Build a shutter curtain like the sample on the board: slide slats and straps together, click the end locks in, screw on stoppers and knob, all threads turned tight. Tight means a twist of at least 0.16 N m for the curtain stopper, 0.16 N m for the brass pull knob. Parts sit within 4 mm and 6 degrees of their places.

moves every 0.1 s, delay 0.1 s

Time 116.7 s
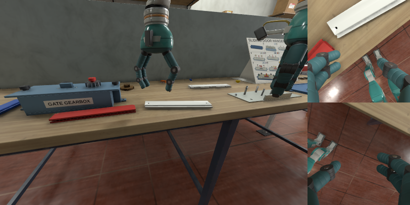C524 R577524312500600500556500583063t500459645i512540647m488539647e626469257 L505528332500600500570500428064t500541646i512460646m488460647e443473290 E500524

R504508497500464500500 L527512502501546500500
R503506497500476500500 L525512502501543500500
R502502499500488500500 L520509502500534500500
L513505501500522500500
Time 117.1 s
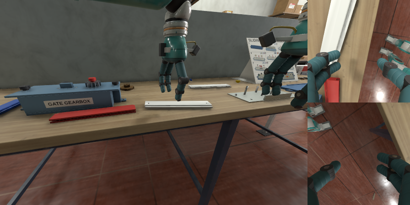C524 R578526311500600500520500598063t500459645i512540647m488539647e627470256 L515533333500600500515500401064t500541646i512460646m488460647e456474289 E500524

L506503501500511499500
hold
L500500500
hold
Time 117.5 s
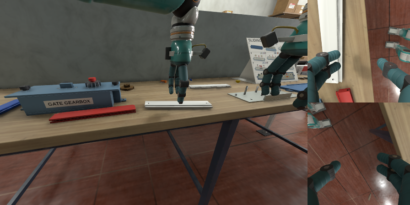C524 R578526311500600500520500598063t500459645i512540647m488539647e627470256 L517533333500600500505500400064t500541646i512460646m488460647e458475289 E500524

B501500499
B510501497
B524502492
B536502488
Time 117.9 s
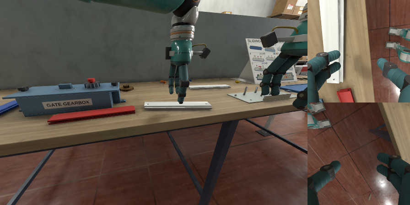C524 R578526311500600501520499598063t500459645i512540647m488539647e627470255 L517533334500600500505500400064t500541646i512460646m488460647e457475287 E500524

B538502487
B529502491
R500499497
L500496494501501500500
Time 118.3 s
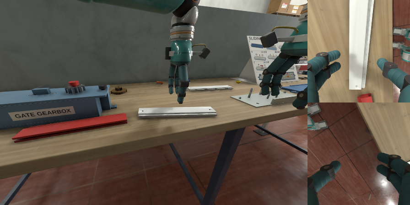C524 R578527311500600499520501598063t500459645i512540647m488540647e627470255 L517533333500600499505499400064t500541646i512460646m488460647e458474288 E500524

hold
hold
hold
hold
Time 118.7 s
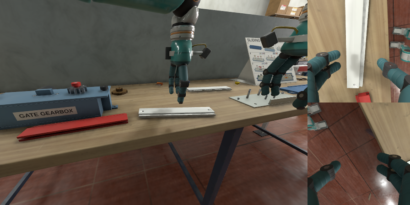C524 R578527311500600500520500598063t500459645i512540647m488540647e627470255 L517533333500600500504500400064t500541646i512460646m488460647e457475288 E500524

hold
hold
hold
hold
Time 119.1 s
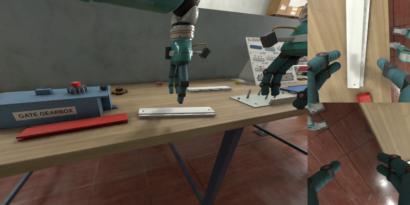C524 R578526311500600500520500598063t500459645i512540647m488540647e627470256 L517533333500600500504500400064t500541646i512460646m488460647e457475289 E500524

L501509501
L502518502500499500500
L502523503
L502523503500499500500
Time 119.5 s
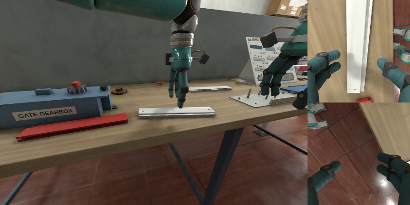C524 R578527311500600500520500598063t500459645i512540647m488540647e627470256 L518541334500600500506500400064t500541646i512460646m488460647e459478288 E500524

L501520502
L501517501
L500514500
L500512500
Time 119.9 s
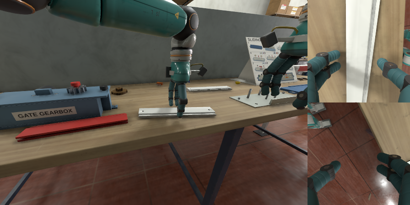C524 R578526311500600500520500598063t500459645i512540647m488540647e627470256 L518548335500600500506500400064t500541646i512460646m488460647e461482287 E500524

hold
L500502500
hold
L500502500500500500500
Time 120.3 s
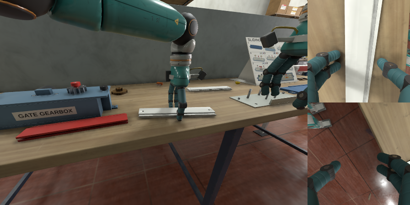C524 R578527311500600500520500598063t500459645i512540647m488540647e627470256 L518549335500600500506500400064t500541646i512460646m488460646e461483287 E500524

hold
L500501499
L500500499
L500500500t500495500i500505500m500505500
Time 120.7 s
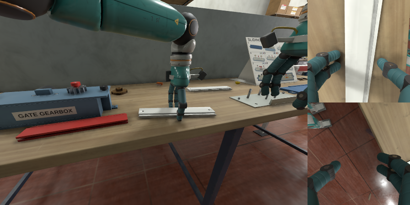C524 R578527311500600500520500598063t500459645i512540647m488540647e627470256 L518549335500600501506501400064t500541646i512460646m488460646e461483287 E500524

hold
Lt500495500
Lt500495500i500505500m500505500
Lt500495500i500505500m500505500
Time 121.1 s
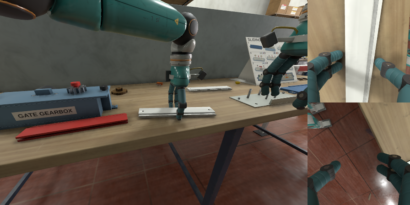C524 R578527311500600500520500598063t500459645i512540647m488540647e627470256 L518549335500600500506500400054t500536646i512465646m488464646e461483287 E500524

Lt500495500m500505500
Lt500495500i500504500m500505500
Lt500495500i500505500m500505500
Lt500500499i500500501
Lt500494499i500503500
Lt500483495i500511497m500511498
